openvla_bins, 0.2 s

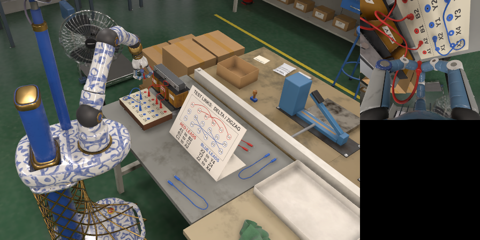R -207 -246 2071, 15 67 73, -95 -10 29, 8, tips 0 -14 132, 9 6 130, -8 7 131. Base. Camera 1359, 1 -76 -65

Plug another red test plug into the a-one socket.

127 123 156 133 140 136 0 128 128 128 128 128 128 128 128 128 128 128 128
